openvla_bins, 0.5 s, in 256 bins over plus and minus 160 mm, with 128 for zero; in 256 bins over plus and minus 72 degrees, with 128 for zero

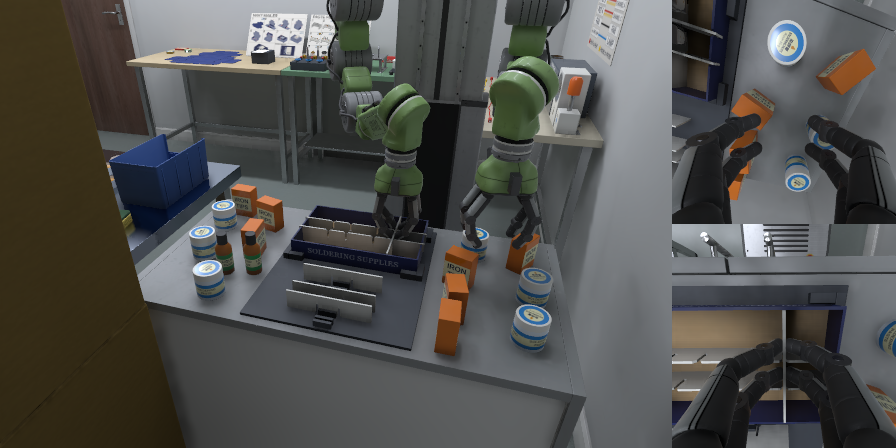R 126 11 947, 1 87 50, 96 13 -24, 0, tips 19 -6 146, 18 7 146, -18 6 146, -18 -6 146. L 279 21 793, 0 87 49, 100 1 -3, 52, tips 18 34 146, 18 -34 146, -18 -34 146, -18 34 147. Base. Camera 522, -1 -87 -50

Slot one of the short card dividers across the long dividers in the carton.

128 130 129 128 128 128 0 128 112 136 128 151 141 128 151 141 128 105 141 128 128 128 128 128 128 105 128 128 128 128 128 128 128 128 128 128 128 128 128 128 128
